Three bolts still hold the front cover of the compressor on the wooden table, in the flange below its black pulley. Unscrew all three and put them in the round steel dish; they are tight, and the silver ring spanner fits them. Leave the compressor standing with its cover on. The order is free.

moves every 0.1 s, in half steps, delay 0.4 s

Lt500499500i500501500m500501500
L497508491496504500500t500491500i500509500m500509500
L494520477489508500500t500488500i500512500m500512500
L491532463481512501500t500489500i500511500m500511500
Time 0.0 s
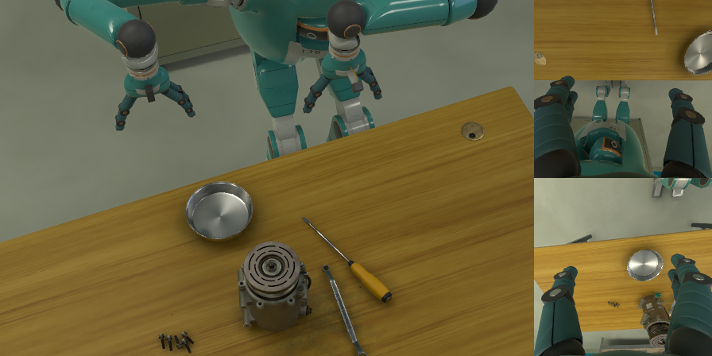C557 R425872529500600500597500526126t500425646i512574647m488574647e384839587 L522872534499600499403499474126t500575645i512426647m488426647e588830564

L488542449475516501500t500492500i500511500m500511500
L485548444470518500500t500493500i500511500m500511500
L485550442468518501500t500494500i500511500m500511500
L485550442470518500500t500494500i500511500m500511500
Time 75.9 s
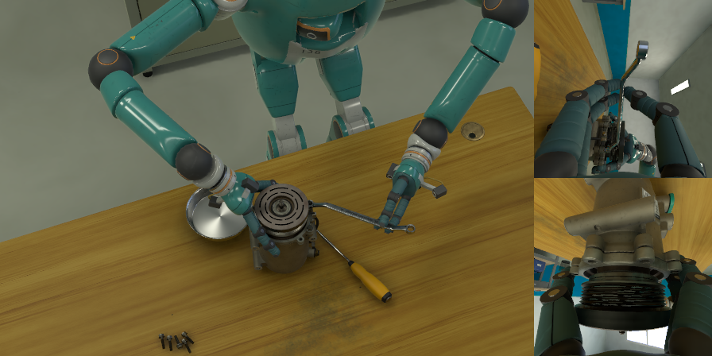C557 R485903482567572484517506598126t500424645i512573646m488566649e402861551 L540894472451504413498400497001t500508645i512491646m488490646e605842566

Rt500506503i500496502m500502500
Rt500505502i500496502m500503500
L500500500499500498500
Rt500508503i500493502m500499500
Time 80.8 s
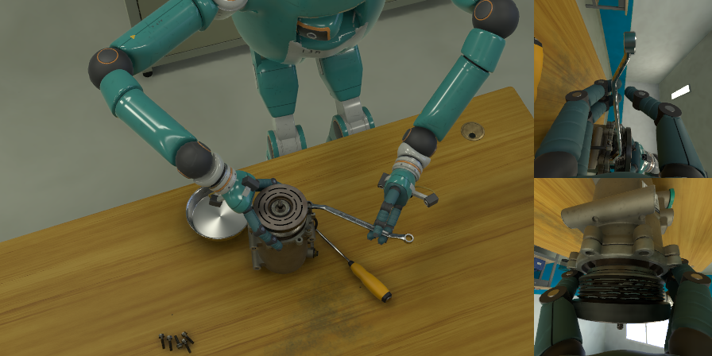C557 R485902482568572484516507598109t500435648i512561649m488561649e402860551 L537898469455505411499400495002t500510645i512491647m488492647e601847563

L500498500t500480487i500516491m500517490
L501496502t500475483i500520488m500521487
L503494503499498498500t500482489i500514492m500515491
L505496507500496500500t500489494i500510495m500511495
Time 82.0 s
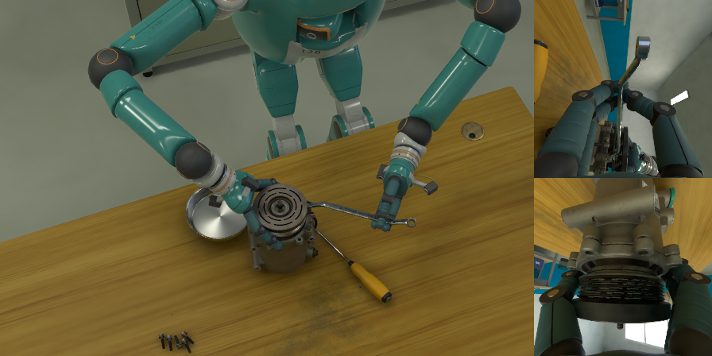C557 R485902482568572484515507599109t500435648i512561649m488561649e402861551 L538896474463504407499400496000t500501642i512499644m488499645e601843564

L506506540502484499500m500520488
L504506539500482500500
Rt500526502i500477503m500467502 L502506540500480500500
L500506540502478499500
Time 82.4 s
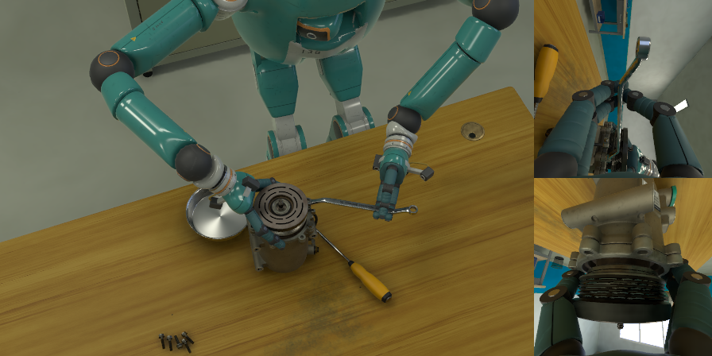C557 R486902483569571487510508599109t500436648i512561649m488561649e402861550 L540896479474504404499400496000t500502642i512499644m488499645e600840565

L498506541502478499500
L497506537500478500500
L497506531500480500500
L496504518
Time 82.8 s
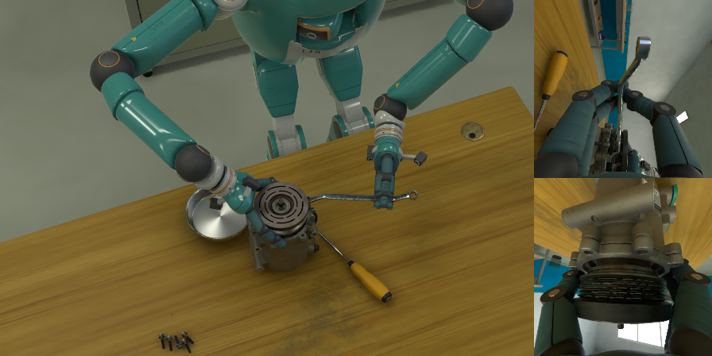C557 R486902483569571488509508599109t500436648i512562649m488562649e402861550 L541896486488504401500400496000t500502642i512499644m488499645e597839564

Li500518489
Li500518490
hold
hold
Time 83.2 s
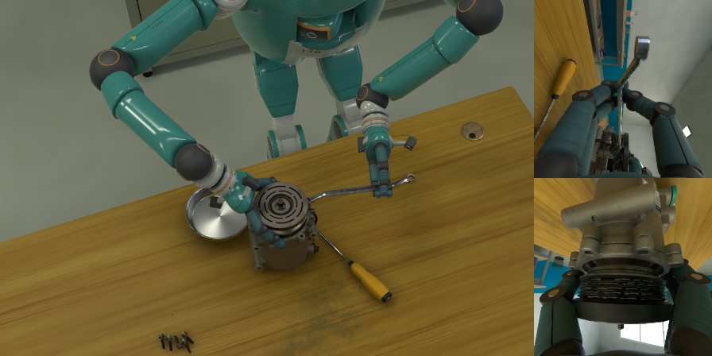C557 R486902483569571487512508599109t500436648i512562649m488562649e402861551 L541896493503504400500400496000t500501642i512499644m488499645e592841562

L496506495501494502500t500485491i500512494m500512493
L495510493501488502500t500498500i500501500m500501499
L496512495502486499500t500510503i500491502m500491502
Rt500525502m500466501 L497514499502486499500t500517502i500484501m500484501
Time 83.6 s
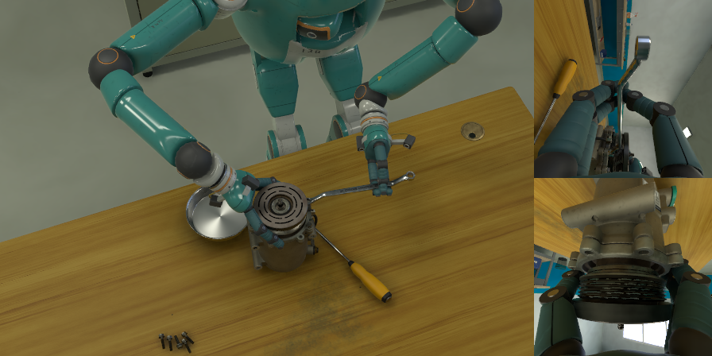C557 R486902483568571485514508599108t500436648i512562649m488562649e402861551 L541896493503504400500400496000t500501642i512500644m488500645e591841562

L497512510t500515502i500485501
L497508520t500511501e493500498
L499502522t500504500i500495500e494494500
L498502518i500498500
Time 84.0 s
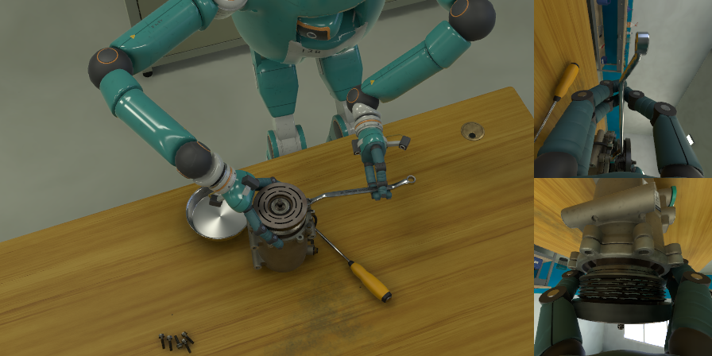C557 R486902483568571485515507599108t500437648i512562649m488561649e401861551 L541898493512505401501400495000t500506644i512495646m488495646e588843560

L499502509
Lm500499500
hold
hold
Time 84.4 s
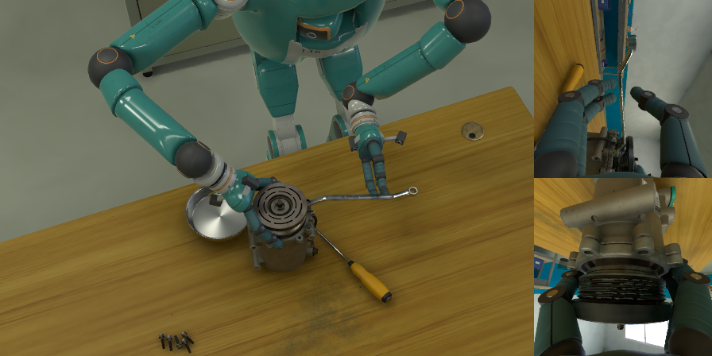C557 R486902483568572484516507599108t500436647i512561649m488561649e401861551 L540899497514505401501400495020t500519645i512482646m488483646e586844560

Rt500525503i500479503m500467502 L502502489499504498500
L503504480499510498500
L504504477500512500500
L503502480500512500500
L502502489
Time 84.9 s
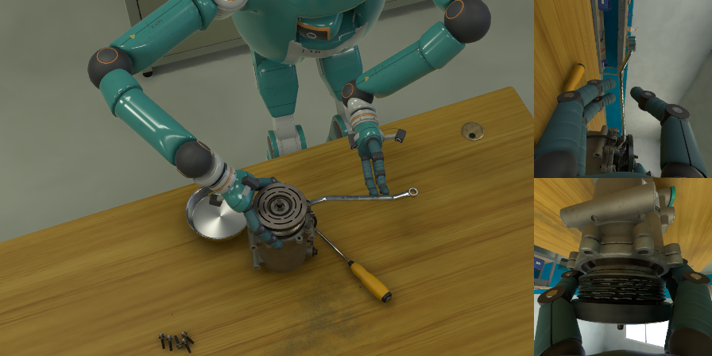C557 R485902483568572484516507598108t500436647i512561649m488561649e401860551 L540899498513505401501400495020t500519645i512482646m488482646e586844560

L502502495
hold
hold
Lt500496500i500505500m500504500
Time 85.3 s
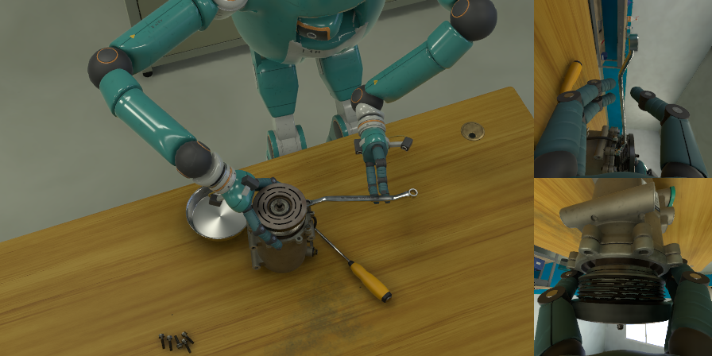C557 R485902483568572484516507598108t500435647i512561649m488560649e401860551 L541899494505504400500400496020t500519645i512482646m488482646e589843561

L499500498500502500500
Lm500504500
Lt500496500i500505500m500504500
Ri500480502m500466502 L499498498i500505500m500504500
L499496498t500496500i500505500m500504500
L499494498t500496501i500500499m500504501
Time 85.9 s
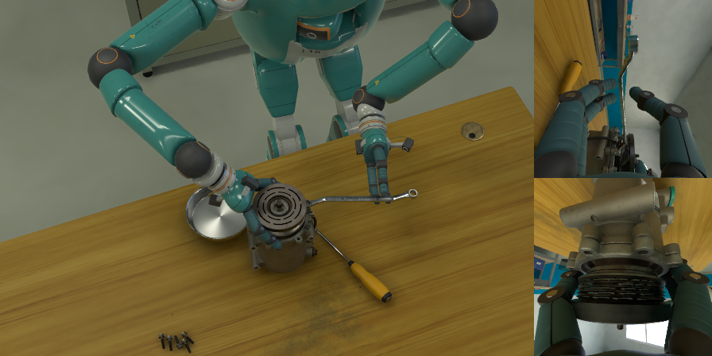C557 R485902483568572484516507598108t500435647i512561649m488560649e401860551 L541899493505504400500400496015t500517645i512485647m488484646e590843561

L499492498i500499499m500504500
L499492498t500496500i500499500m500505500
L501494497t500495499m500501499
Lt500492496i500505498m500507497
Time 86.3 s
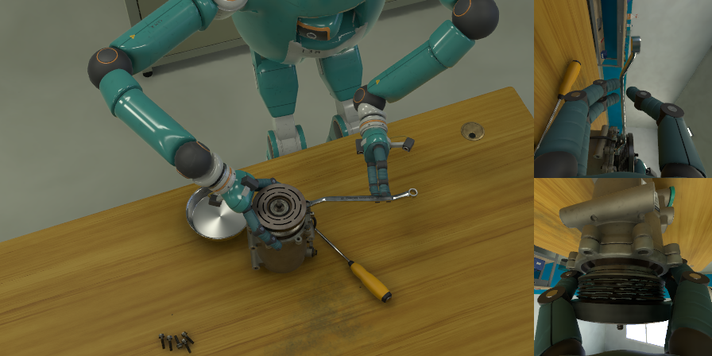C557 R485902483568572484516507598108t500435647i512560649m488560650e401860551 L541899493504504400500400496007t500513645i512489647m488489646e590842561

Lt500486492i500512495m500514493
Lt500482489i500516492m500520490
Lt500483490i500515493m500519491
Lt500492496i500508497m500511495
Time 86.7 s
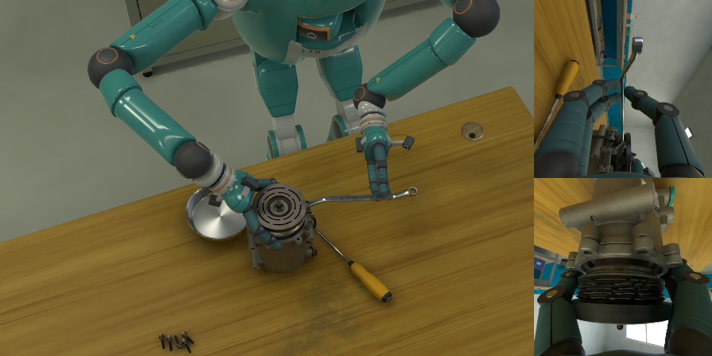C557 R485902482568572484516507598108t500435647i512560649m488560650e401860551 L541897493504504400500400496003t500509646i512488647m488490648e590841561

R499508498 Lt500504502i500497502m500498501
R500506500i500482502m500467501 L499504498t500513504i500489503m500489503
L499506498t500513503i500491502
L499508498t500510503i500494502
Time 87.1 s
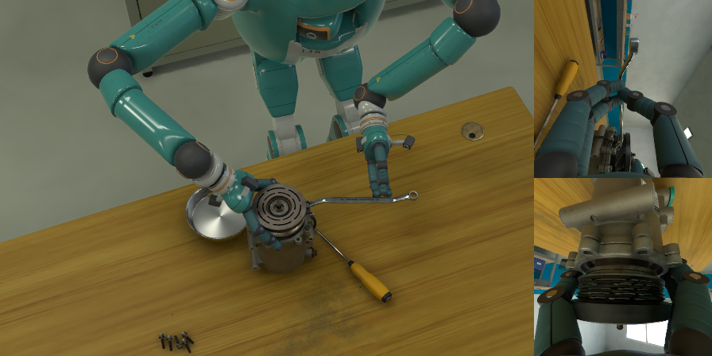C557 R485902482568572484516507598108t500435647i512560649m488560650e401860551 L541897493504504400500400496000t500501641i512495643m488497644e590841561

L498508494500502500500i500497501
L496508489502504499500m500493501
Li500497501m500492502
Lm500490503
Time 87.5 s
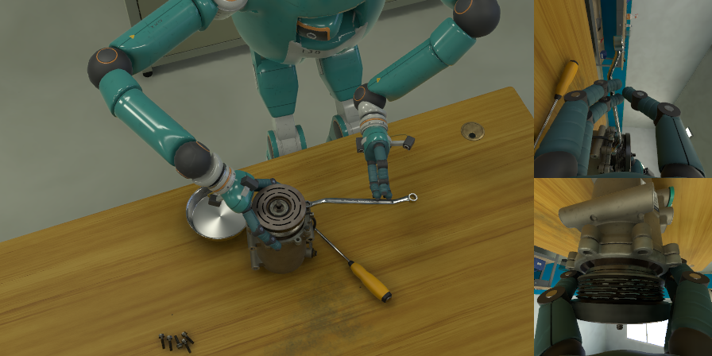C557 R485902482568572484517506598109t500434647i512560649m488560650e401860551 L541897493504504400500400496002t500510644i512489645m488493645e590841561

R502504499 Li500496502m500489503
Li500499501m500491503
L501502497t500504500i500496500m500492501
L501504502t500505500i500496500m500497500
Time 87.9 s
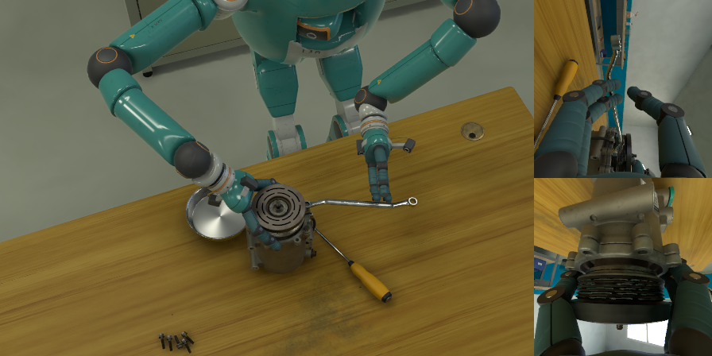C557 R485902482568572483517506598108t500434647i512560649m488559650e401860552 L541898492503504400500400496007t500515646i512489646m488492644e590842561

L501508504501502502500t500505500m500499499
L501512502501508502500m500501499
L502514499500514500500
L503510490
